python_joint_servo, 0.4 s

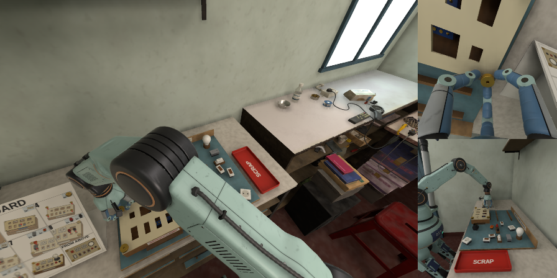R joints -42 46 76 -7 51 -38, 428 409 80, 0 0 -100, 10 100 0, 29, tips 0 -23 146, 19 12 146, -20 11 146. Torso joints 260. Base. Camera 50 180 732, 67 -26 -70, -36 -93 0
arm.servo_j([-0.734, 0.809, 1.332, -0.125, 0.889, -0.665])
arm.gripper.move(0.029)
arm.move_thumb(0.000, -0.023, 0.146)
arm.move_index(0.019, 0.012, 0.146)
arm.move_middle(-0.020, 0.011, 0.146)
torso.move(0.260)
base.move(0.000, 0.000, 0.000)

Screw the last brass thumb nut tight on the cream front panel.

arm.servo_j([-0.735, 0.810, 1.329, -0.124, 0.895, -1.592])
arm.gripper.move(0.030)
arm.move_thumb(0.000, -0.022, 0.146)
arm.move_index(0.020, 0.012, 0.146)
